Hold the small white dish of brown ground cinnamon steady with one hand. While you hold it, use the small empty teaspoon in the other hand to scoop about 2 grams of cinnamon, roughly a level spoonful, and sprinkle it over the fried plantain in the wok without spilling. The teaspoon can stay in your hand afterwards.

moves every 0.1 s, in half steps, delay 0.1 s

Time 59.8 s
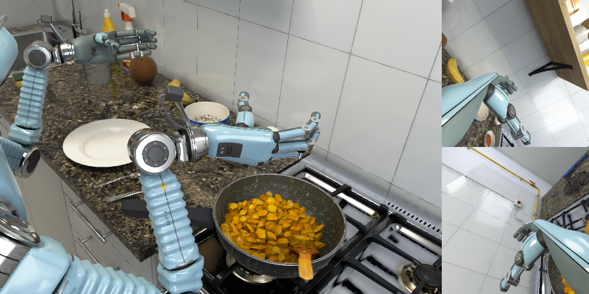C533 R531577411534483592594515469108t516523626i525655627m507655627r489656622l472656603e490649355 L448580506582483445444494418108t516477626i525345627m507345627r489344622l472344603e369655474

hold
Li499500500m500502500
Li497500500m499522502r499512503l500503502
Li494500500m498556491r499548501l502530515
Li493500500m500572471r500579477l507571508
Lm502559455r502574450l509586472
Li497500500r501541456l504558448
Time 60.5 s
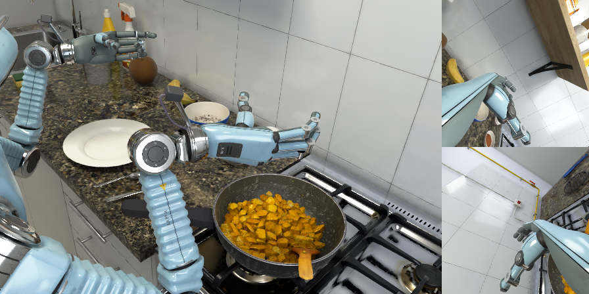C533 R531577411534483592594515469108t516523626i525655627m507655627r489656622l472656603e490649355 L448580506582483445444494418078t516478627i517345627m506421600r488424600l478418610e369655474

Lr501512474l502522458
Lm500502495r501502495l500502480
Lr501501497l501501493
Lr501501497l501499496
Ri499500500m500494501r500499500 Ll501500497
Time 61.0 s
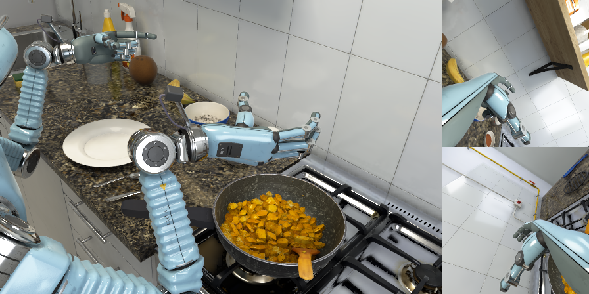C533 R531577411534483592594515469108t516523626i525655627m507655627r489656622l472656603e490649355 L448580506582483445444494417073t516477626i516345627m507431582r490437574l479439564e369655474

Ri496500500m499470500r499485504l500493505 Lr500500498
Ri493500500m499432482r499436494l503458517
Ri493500500m500430464r501415465l508420500
Ri497500500m500453460r503433448l508417461
Ri497500500m501480473r502472462l503450447
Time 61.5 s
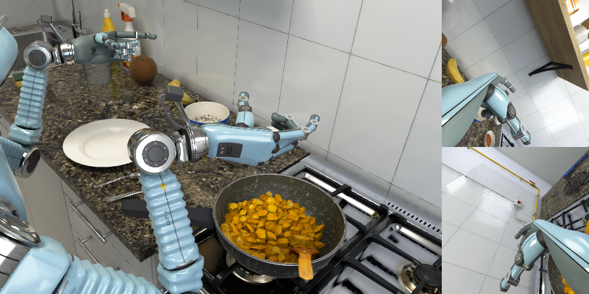C533 R531577411534483593594515469079t516523626i518655627m505581602r489578603l478590614e490649355 L448580506582483445444494417073t516477626i516345627m507431582r491437572l479439563e369655474

Ri499500500l502487464
Rm501496494r501499497l501500489
Rr500499497l501500497
Rt500507501i500490500r500499495l501501495 L501500497501500502500t500493501i500510500
R500498504496498498500t500512500i500488500 L505504493503500505500t500491502i500512500
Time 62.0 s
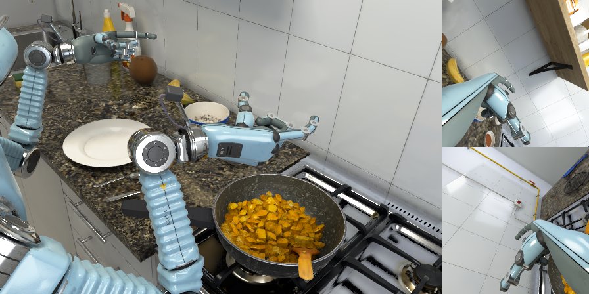C533 R531577411534483593594515469070t516524627i516653627m507569581r490563574l479560565e490649355 L448580506582484445444494417070t516476627i516347627m507431582r491437572l479439563e369655474

R500498512493496495500i500488500 L513512486507500508500t500489500i500512500
R498498522486492492500t500510500i500488500 L523520476511500515500t500489500i500512500
R499496531480490488500t500509500i500488500 L531528469516498523500t500489500i500512500
R499498535476488486500t500507501i500488500 L533534465518498529500i500512500
R496498534476486486500i500488500 L530536464519498530500i500512500
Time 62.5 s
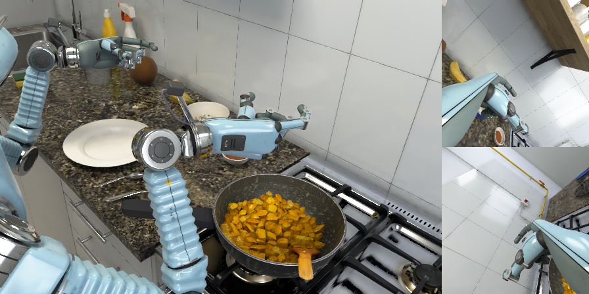C533 R531577417527493596596505473044t516540627i516633627m507568581r490563572l479561563e492647353 L454586500584501445445495416046t516462630i516367627m507431582r491437572l479439563e367654475

R496502534476486486500i500488500e518482478 L527538466521500529500t500495498i500512500
R495502532478488485500t500504498i500488500 L525538467521500529500t500494500i500512500
R495504532476488486500t500506500i500488500 L523536471519498530500t500489500i500512500
R495506532476486486500t500511500i500489500 L517534474519498530500t500488500i500512500
R494508531475486484500t500512500i500495500 L514534476521500529500t500488499i500511500
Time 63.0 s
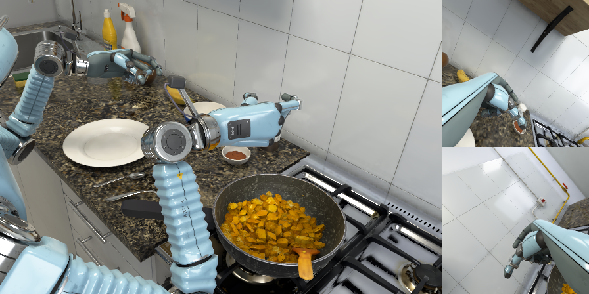C533 R529579428514515598598486488028t517546628i516612627m507569581r490563572l479561563e496642348 L461599490579538451448497414023t516449628i516388627m507430582r491437572l479439563e364646481

R493508529475486484500t500512499i500497500 L513534479521500529500t500488499i500505500
R493510529476486486500t499512499 L510532481519500530500t499488499i500504500
R492512527476486486500t499512499e514476480 L506530483519498530500t499489501
R492512527476486486500t499500500i500499500e514476480 L505528484521498529500t499489500i500501500
R493514525476488486500t499501500i500497500m500499498r500500497l501500498e513476483 L501526486521500529500t499497500i500505499m500501498r500500498l501500499
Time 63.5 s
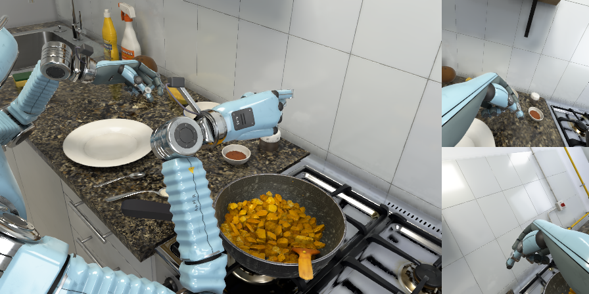C533 R527583435506535594596473504011t517562627i516610627m507570582r490563572l479561563e499637344 L463609486566564462450500414004t517433628i516393627m507431582r491437572l479439563e364637487

R492516523476488486500t499504499i500499500m500499500r500500499l501500500 L500524488519500530500t499502499i500502500m500500499r500500499l501500500
R492518523476486486500t499504499 L499520489519498530500t499498499
R496518521476486486500t499505499i500501500r500500501 L496516489519498530500t499496500i500501500
R495518519476486486500t499505499 L496514489519500530500i500503500m500501496r500500497l501500498
R494520517476486486500t499501500i500498500m500499499r500500499 L494512490519500530500r500500496l501500497e527438519
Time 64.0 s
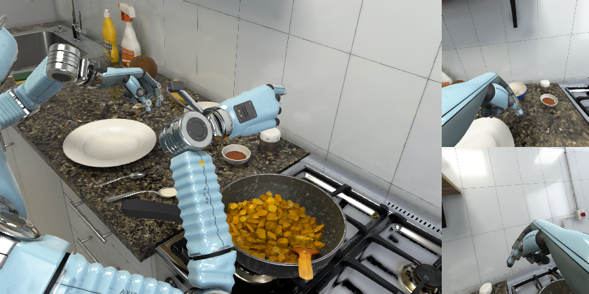C533 R525589442501557582589463525007t517566627i516609627m507569581r491563572l480561562e503630340 L461616484543588479450504413000t518428628i516394627m507431581r491437571l480439562e370622494

R494522517476488486500t499502500i499500500m500499500r499500500 L493510492520498532500t498502501i500501500m501500500r500500501l500500501e525426520
R494522515476488486500t499502500i500498500r500500499 L493508492519496530500t498500499l500500502e531428515
R496522514476486486500m500499497r500500497l500500497 L492506491519496530500e538434511
R495522512476486486500i500501500m500500501r500501500l501500500 L491504489518494531500l501500501e546436508
R497524511476486486500m500500501r500500501 L491504489517492530500m500499500e543416503
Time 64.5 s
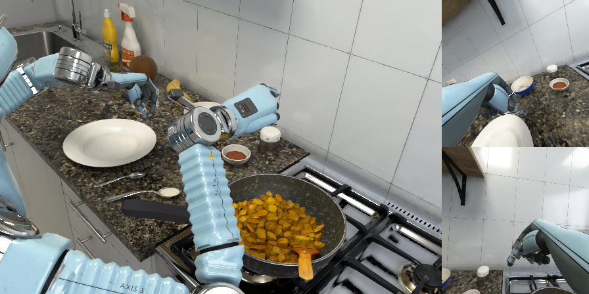C533 R524596445500573568581460543005t517567627i516608627m507569580r491563570l479561561e505624337 L458619482519598497452507413000t518427627i517395627m507432582r491437572l479439562e377606497

R499524510478486485500 L490504487517490530500e538378494
R499522507478488485500e505488493 L489504485514486529500e541364484
R500522504476488486500t500501500e508472493 L488504486512480525500e548370471
R503524505476488486500 L486510487509476520500e554386462
R503522505479488487500 L483516487504470516500e558412460
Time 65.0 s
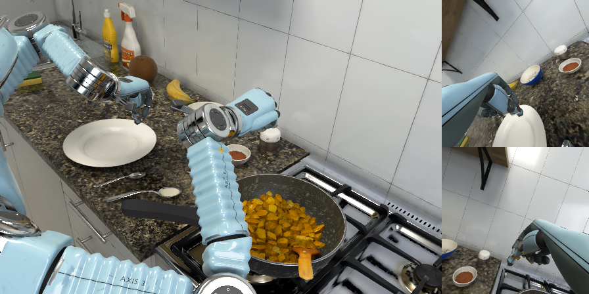C533 R525604447504588548568463563005t517568627i516609627m507570581r491563572l480561562e507616335 L453622479491599513466509407000t517428627i517395627m507431581r491437572l480439563e392570491

R502520503480490488500m499500500 L479522484501466511500e561440461
R501514502486492492500 L481528483500464504500e558460465
R501508502493494495500 L482530480498464501500e556474466
R502502499496498498500 L483530475498464501500e553484472
L483530470498464501500e555492471
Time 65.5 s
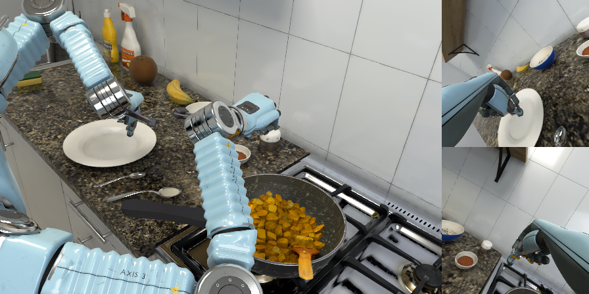C533 R525608447508592537561466572005t517568627i516610627m506570581r491563572l480561562e508613335 L448629474483598509499509400000t517428627i517395627m507431581r491437572l480439563e408560482

L484530468500464500500e556494469
L485530465498466501500e551490464
Rt499501499m501499500 L487530464498468501500e547492464
L490526466498470501500e541498470
L493518476498478501500e528498477
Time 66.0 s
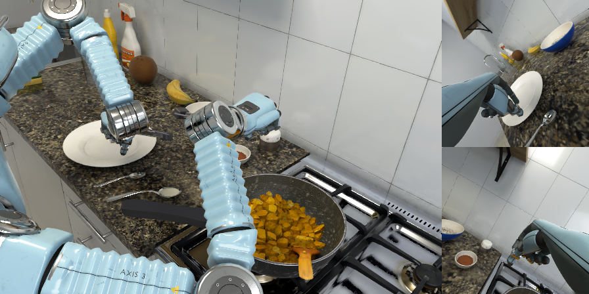C533 R525608447508593537561466571005t517568626i516610627m507569581r491563572l480561562e508613335 L444638465481598503530508405000t517428627i517395627m507431581r491437572l480439563e421558472

Rt499501500 L496510484498488501500e515490482
Le507496492
hold
Rt500501500
hold
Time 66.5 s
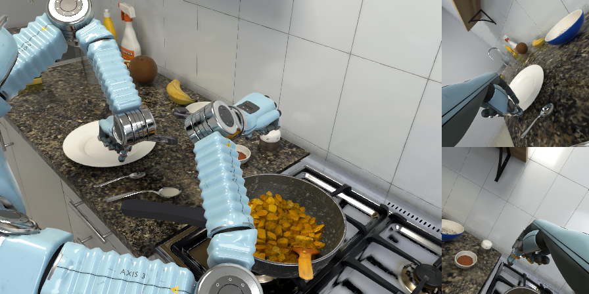C533 R525608447508593537561466571005t517568626i516610627m507569581r491563572l480561562e508613335 L443639463481598501535508407000t517428627i517395627m507431581r491437572l480439563e423557470

Re502490495
R498500501m499500501e505458481
Re507428471
Re504418470
Re500420475
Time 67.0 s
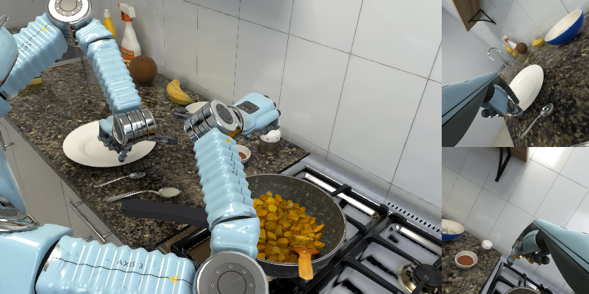C533 R525608447508593537561466571005t517568627i516610627m506569582r491563572l480561562e509605332 L443639463481598501535508407000t517428627i517395627m507431581r491437572l480439563e423557470

Re495422480
Re493428483
Re492432491
Re488436495
Rt499501500m501499500e486436496
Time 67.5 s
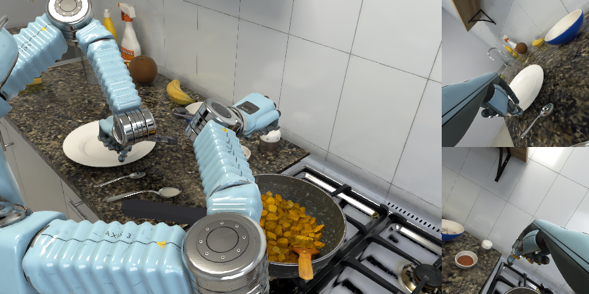C533 R525608447508592537561466571005t517568627i516610627m506569582r491563572l480561562e507584327 L443639463481598501535508407000t517428627i517395627m507431581r491437572l480439563e423557470

Re484436500
R499498498e483442503
Re482446505
Re480444509
Re479446512
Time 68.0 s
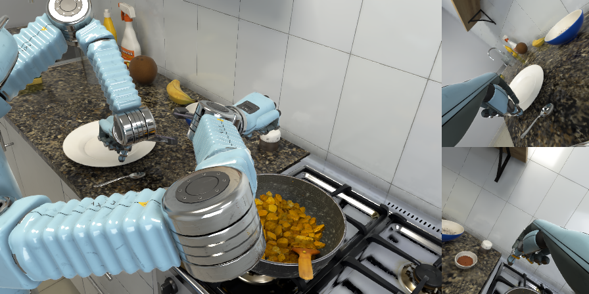C533 R525608447508592537561466571004t517569627i516610627m507569582r491563572l480561562e503568327 L443639463481598501535508407000t517428627i517395627m507431581r491437572l480439563e423557470

Re478448515
Rm499500500e477448516
Rt500500499e474448519
Re473452522
Re479466516
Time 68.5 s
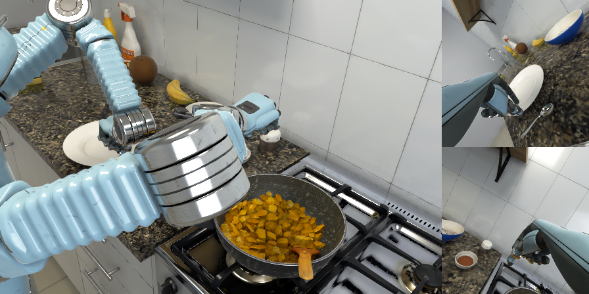C533 R525608447507592537561466571005t517568626i516610627m506569581r491563572l480561562e495551332 L443639463481598501535508407000t517428627i517395627m507431581r491437572l480439563e423557470

hold
hold
Rt499500500
R500500500
Rm501500500
L499508498e504496495
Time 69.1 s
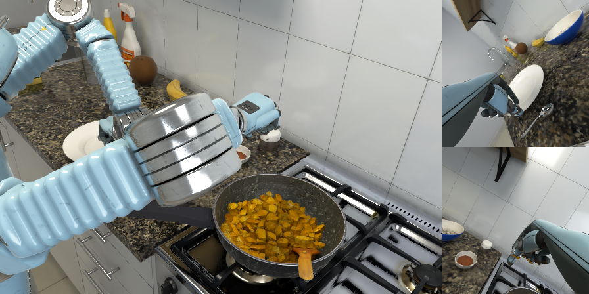C533 R525608447507593537561466571005t517568626i516610627m506569581r491563572l480561562e494549333 L443639463481598501535508407000t517428627i517395627m507431581r491437572l480439563e423557470

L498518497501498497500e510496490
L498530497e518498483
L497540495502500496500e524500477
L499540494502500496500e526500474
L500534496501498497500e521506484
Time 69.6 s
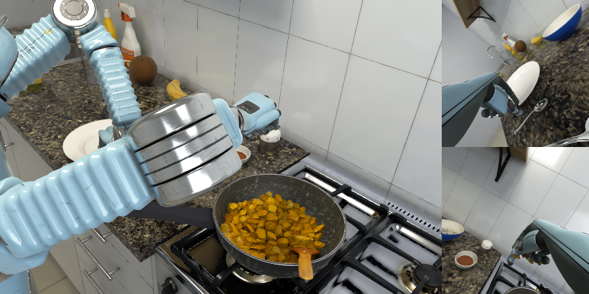C533 R525608447507593537561466572005t517568626i516610627m507569581r491563572l480561562e494549333 L443647462483599502536508407000t517428627i517395627m507431581r491437572l480439563e427557467

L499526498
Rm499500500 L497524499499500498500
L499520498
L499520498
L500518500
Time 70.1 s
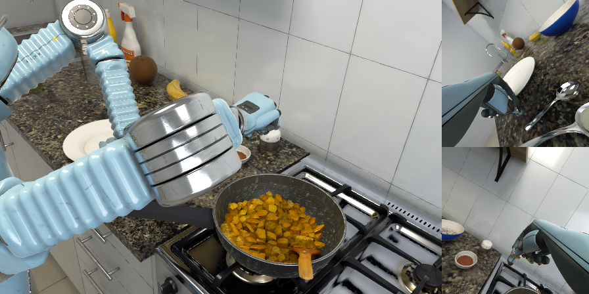C533 R525608447507593537561466571005t517568626i516610627m506569581r491563572l480561562e494549333 L443654461484599502537508407000t517428627i517395627m507431581r491437572l480439563e432561464

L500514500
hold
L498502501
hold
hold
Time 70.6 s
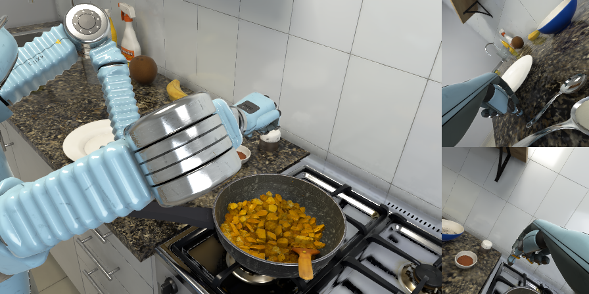C533 R525608447507593537561466571005t517568626i516610627m506569581r491563572l480561562e494549333 L443656461484599502537508407000t517428627i517395627m507431581r491437572l480439563e432562464

hold
R506494503m501500500 L499490498
R517490509 L502476499
R524486514 L509466500502500499500
R528486516 L521462497501500497500e494464478
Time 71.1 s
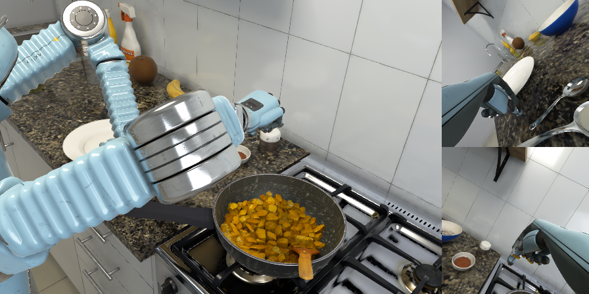C533 R528607448507593537561467572005t517568626i516610627m507569581r491563572l480561562e494549334 L443653461484599502537508407000t517428627i517395627m507431581r491437572l480439563e431561464

R526486513 L541472495502502495500e508464461
R519488510 L560484492505502493500
L567494492504502491500
R503498501 L565498493504502491500
R500498500m499500500 L550502495503502494500
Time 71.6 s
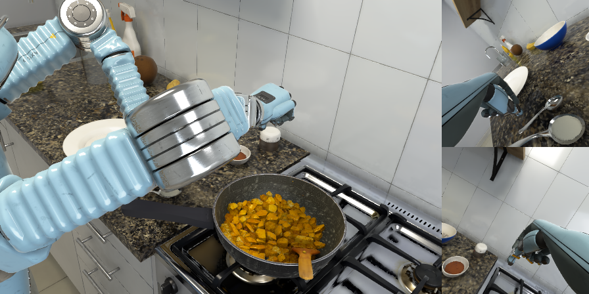C533 R533604451507593537561467572005t517568626i516610627m507569581r491563572l480561562e494548338 L457648460490599505536508407000t517428627i517395627m507431581r491437572l480439563e434556457

L536508494502502495500
L521516497
L511520499
L504524500
L500524500
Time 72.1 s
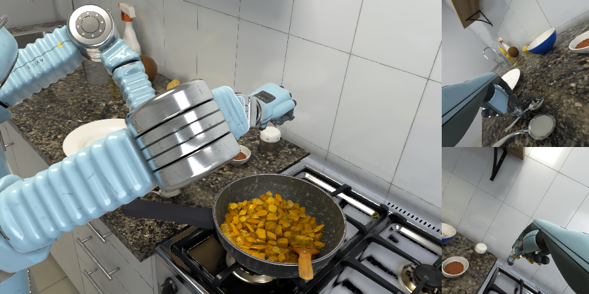C533 R533604451507593537561466572005t517568626i516610627m506569581r491563572l480561562e494548337 L465652458493600506536508407000t517428627i517395627m507431581r491437572l480439563e439560454

L498522501501500497500
L498518501
hold
L500504500
hold
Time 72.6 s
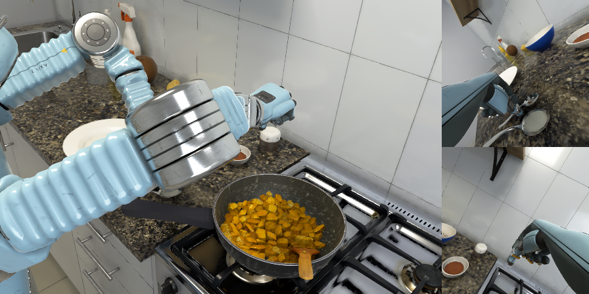C533 R533604451507593537561466572005t517568626i516610627m506569581r491563572l480561562e494548337 L465656459494600506536508407000t517428627i517395627m507431581r491437572l480439563e441563454

Rm501500500
L499498498
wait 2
L499500498t499495500i500505500
Lt499493499
Lt499493499
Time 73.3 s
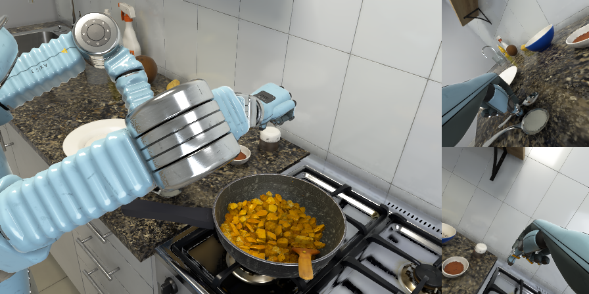C533 R533604451507593537561466571005t517568626i516610627m507569581r491563572l480561562e494548337 L465656458494600506536508407000t517427628i517396627m507430582r491437572l480439563e441564453

L500500500t499499499i501505500
Rm499500500 Li501505500
Li501505500
Li500505500
Lt499494499i501505500
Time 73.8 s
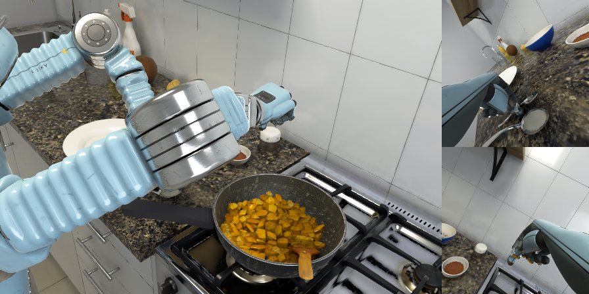C533 R533604451507593537561466571005t517568626i516610627m506569581r491563572l480561562e494548337 L465656458494600506536508407000t517426627i518402628m507430581r491437572l480439563e441564453

Lm499501500
hold
Lt499504501r499500499
Lt499503501i500504499m500502497r499500497l500500497
Lt499502500m501501496r500501496
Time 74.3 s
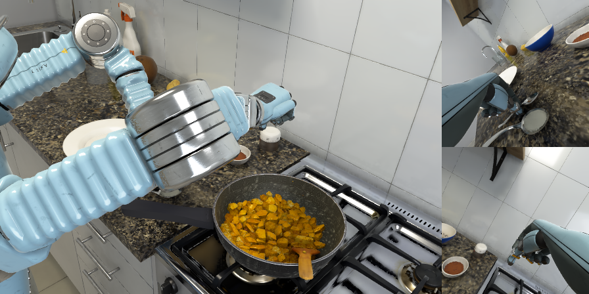C533 R533604451507593537561466571005t517568626i516610627m506569581r491563572l480561562e494548337 L465656458494600506536508407000t517426628i519405628m506430582r491437572l480439563e441564453

Lt500494497i500504499m501501496r500500496l501500496
Li500507499m501501496r500500496l501500497
Rm501500500 Lt499495498r500500496l501500497
Lt498497499i501507499m500501496r500500496l501500497
Lt499498499i501505499m500501497r500500498l500500498
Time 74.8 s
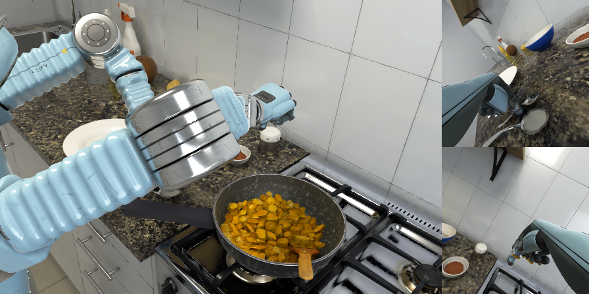C533 R533604451507593537561466571005t517568626i516610627m506569581r491563572l480561562e494548337 L465656458494600506536508407000t518425627i518408628m507431580r491438566l479439557e441564453

Lt500499500i500501500m500500499r500500501l500500501
Lt500500499i499498500m500499500r500500502l500500502
Lt500502500i499496500
Lt500504501i499495499
Lt499507499i498488499m500500501r500499502l501500502
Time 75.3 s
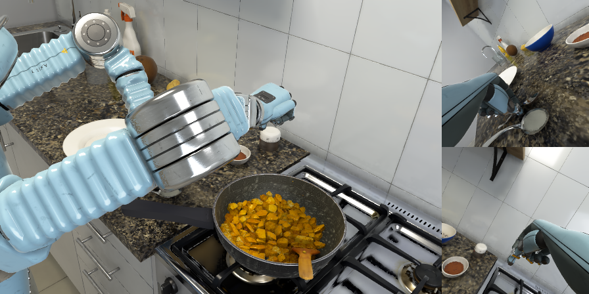C533 R533604451507593537561466571005t517568626i516610627m507569581r491563572l480561562e494548337 L465656458494600506536508407000t518427627i518405628m507430580r491438566l479439558e441564453

Rm499500500 Lt498504502i498491500r499500503l501501504
Lt499497499m500501502
Lt499495499r499499502l501500502
L499500498497500499500t500495498r500499502l501500502
L501500497
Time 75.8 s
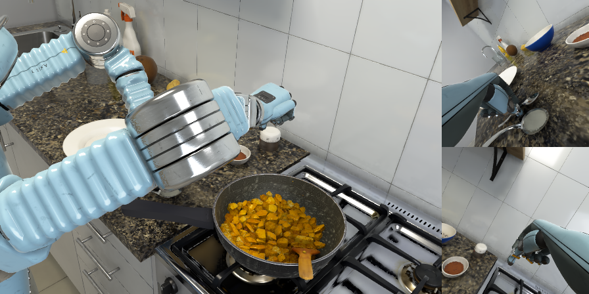C533 R533604451507593537561466571005t517568626i516610627m506569581r491563572l480561562e494548337 L465656458494600505536507407000t517427627i516395628m507431581r490438571l479439562e441563454

Lr500499501
hold
hold
L498500501496500498500
L498500501492500498500
Rm501500500 L498500501488500495500
